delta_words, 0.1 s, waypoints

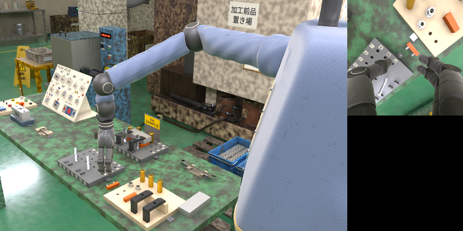R -255 749 1238, 1 100 -1, -1 -1 -100, 66, tips 0 -45 176, 15 44 178, -15 44 178. Base. Camera 825, 1 38 92, 100 -4 0

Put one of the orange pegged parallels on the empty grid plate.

R right 15 down 20 near 20 cw 18 open 1t500500500i500500500m500500500 B500500500
